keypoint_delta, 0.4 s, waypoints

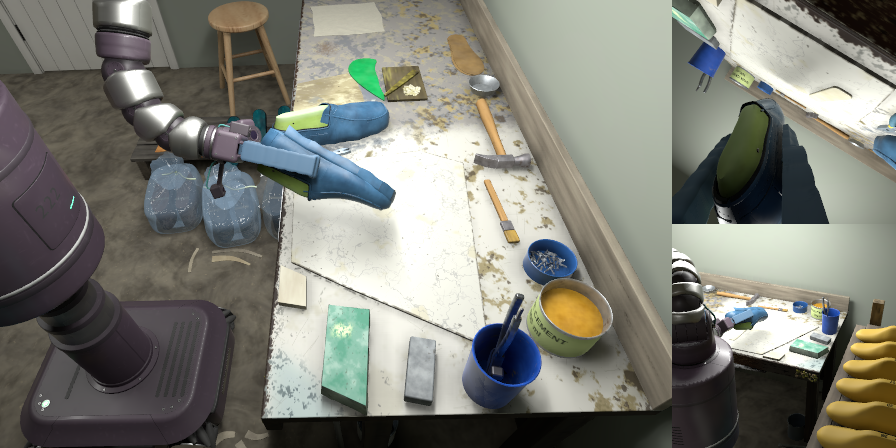R -59 556 628, 97 24 -10, -8 65 76, 75. Camera 681, -2 76 65, 100 3 0

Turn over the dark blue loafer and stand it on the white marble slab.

R519500477508497539482530447
